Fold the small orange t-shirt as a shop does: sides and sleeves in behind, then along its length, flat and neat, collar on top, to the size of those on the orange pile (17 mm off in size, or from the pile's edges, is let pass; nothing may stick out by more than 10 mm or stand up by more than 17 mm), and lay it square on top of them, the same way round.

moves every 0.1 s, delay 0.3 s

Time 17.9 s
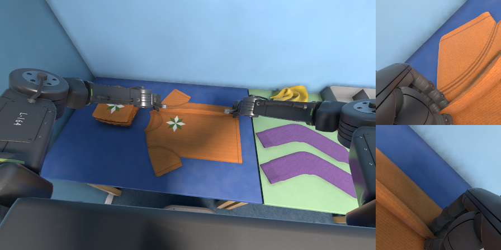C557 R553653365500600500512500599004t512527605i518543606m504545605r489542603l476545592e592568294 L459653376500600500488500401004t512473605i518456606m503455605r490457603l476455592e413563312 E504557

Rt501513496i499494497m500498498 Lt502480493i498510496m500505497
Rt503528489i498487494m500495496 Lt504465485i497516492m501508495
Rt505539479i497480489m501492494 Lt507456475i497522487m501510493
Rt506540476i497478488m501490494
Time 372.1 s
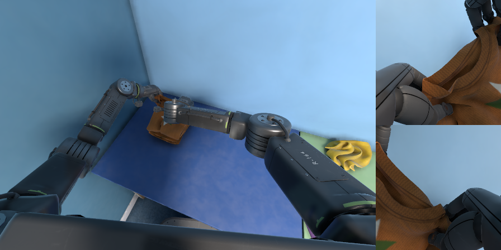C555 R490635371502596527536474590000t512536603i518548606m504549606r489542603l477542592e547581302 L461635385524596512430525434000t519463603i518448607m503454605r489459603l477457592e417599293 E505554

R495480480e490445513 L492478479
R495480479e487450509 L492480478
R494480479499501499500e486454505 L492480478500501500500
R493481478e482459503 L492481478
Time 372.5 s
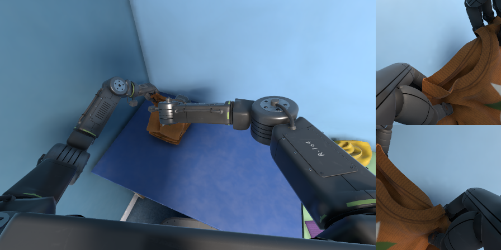C555 R487629365502596528536473589000t512536603i518548606m504549606r489542603l477542592e546566307 L458629380524596513430527434000t519463603i518448607m503454605r489459603l477457592e411600288 E505554

R492481478e483461501 L491481478
R492482477e482463499 L491482477e488500492
R492483477e482466497 L491483477e481497486
R492486476e483470496 L491486476
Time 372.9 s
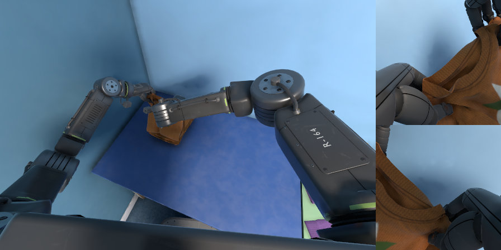C555 R485623359502596528536473589000t512536603i518548606m504549606r489542603l477542592e541553309 L456623374524596513430527434000t519463603i518448607m503454605r489459603l477457592e405600284 E505554

R492489476t506532480e482475495 L491488476
R491491476e481477494 L490491476
R491494476r500498500e482482494 L490494476
R491496476e480483493 L491496476
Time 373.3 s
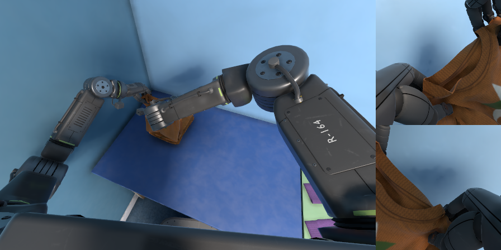C555 R482618353503596528536473589000t512536603i518548606m504549606r489542603l477542592e536542308 L452618367524596513430527434000t519463603i518448607m503454605r489459603l477457592e399599279 E505554

R492498478e481486493 L491497477
R493499482e484490494 L493499482
R495501486e489495496 L495500486
R498505491 L498505491
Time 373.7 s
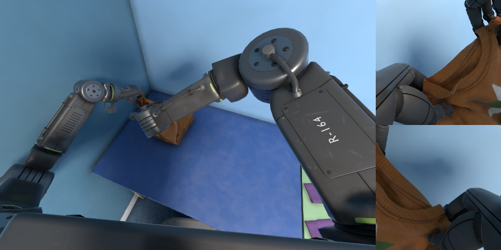C555 R479616346503596527536473589000t512536603i518548606m504549606r489541603l477542592e530536306 L449616360525596513430527434000t519463603i518448607m503454605r489459603l477457592e394598273 E505554

R499509494 L499509494
R500509496 L500509497
hold
hold
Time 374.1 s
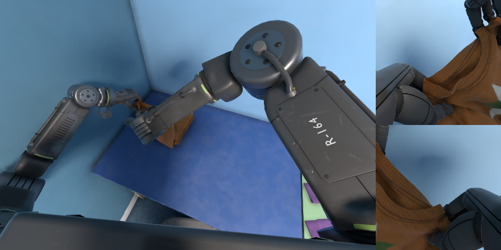C555 R477617342503596527536474589000t512536603i518548606m504549606r489541603l477542592e528536305 L448617356525596513430527434000t519463603i518448607m503454605r489459603l477457592e392598270 E505554

hold
R501499499
hold
hold
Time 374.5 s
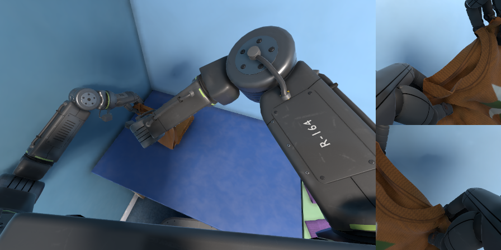C555 R477619342503596527536474589000t512536603i518548606m504549606r489541603l477542592e527537305 L447619356525596512430527434000t519463603i518448607m503454605r489459603l477457592e392598269 E505554

hold
L501499499
L501499500
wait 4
R503500502 L502500502
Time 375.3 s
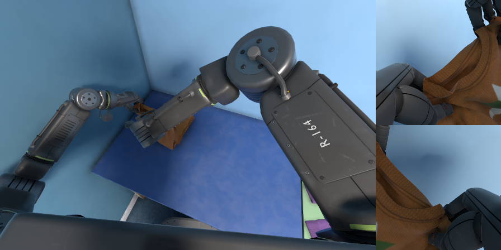C555 R477619342503596527536474589000t512536603i518548606m504549606r489541603l477542592e527537305 L447619356525596512430527434000t519463603i518448607m503454605r489459603l477457592e392598269 E505554

R504502505e505505502 L504502505
R506503508e509510504 L506503508
R507504511e508511504 L507504511
R507505512e509512504 L508504512
R508505513e510512504 L508505513
R508506514e513518505 L507505514
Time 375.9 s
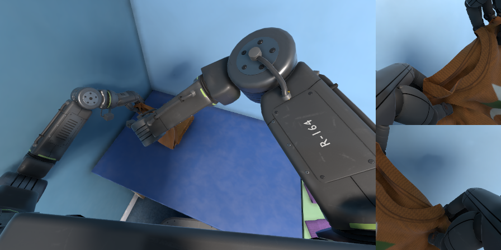C555 R478620344503596527536474589000t512536603i518548606m504549606r489541603l477542592e529539306 L448620358525596512430527434000t519463603i518448607m503454605r489459603l477457592e394599272 E505554

R508506515e514520505 L508506515
R509508516e516523505 L509507516
R510508517e516523505 L509508517
R510509518e515524503 L510509518e512501511
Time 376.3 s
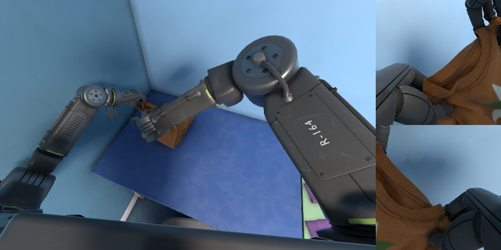C555 R480622348503596527536474589000t512536603i518548606m504549606r489540603l477542592e532543307 L450622362525596512430527434000t519463603i518448607m503454605r489459603l477457592e397600275 E505554

R510510518e514525502 L510510518e517503517
R510511518e515525501 L510510518
R510512518e513526500 L510511518
R511512518e513528499 L510512518
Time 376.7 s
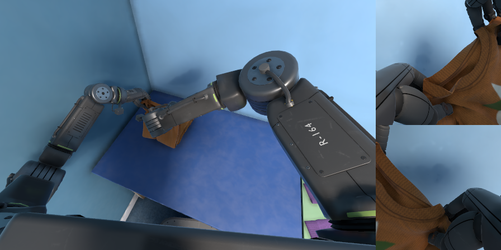C555 R482625353503596527536474590000t512536603i518548606m504549606r489540603l477542592e537550308 L453625368525596512429527434000t519463603i518448607m503454605r489459603l477457592e402600280 E505554

R511513518e512528498 L510512518
R510514518e510528497 L509513518
R510515518e508528496 L509514517500500501500
R509515517500500501500e507529495 L509515517
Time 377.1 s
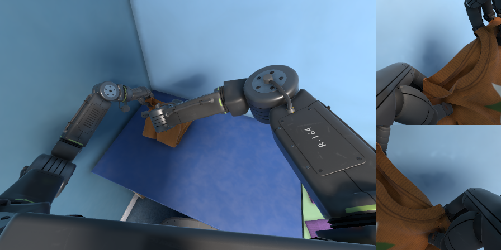C555 R485628359503596527536474590000t512536603i518548606m504549606r489540603l477542592e541558308 L456629374525596512429527434000t519463603i518448607m503454605r489459603l477457592e407601284 E505554

R509516516e506527494 L509515516
R509516515e504527493 L509516515500499501500
R508517514e500526493 L508516514
R508517513499500500500e499526492 L507517513
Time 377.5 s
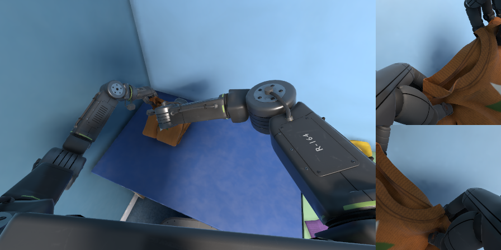C555 R488633365503596527536474590000t512536603i518548606m504549606r489540603l477542592e543566307 L458633379524596512429526434000t519463603i518448607m503454605r489459603l477457592e413601289 E505554

R507517512e498525491 L507517512500500501500
R507517511e498524490 L507516511
R507516510e496523490 L507516510
R507516510e495521490 L506514510
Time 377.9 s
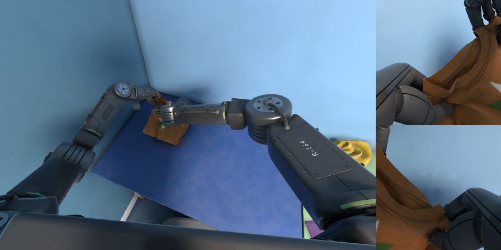C555 R490638370503597526536475590000t512536603i518548606m504549606r489540603l477542592e543574305 L460639384524596512430526434000t519463603i518448607m503454605r489459603l477457592e418600293 E505554

R506515509e494516491 L505514509
R505514508e492515492 L504513509
R505513507e492513493 L505512507
R505511506e493511493 L504511507
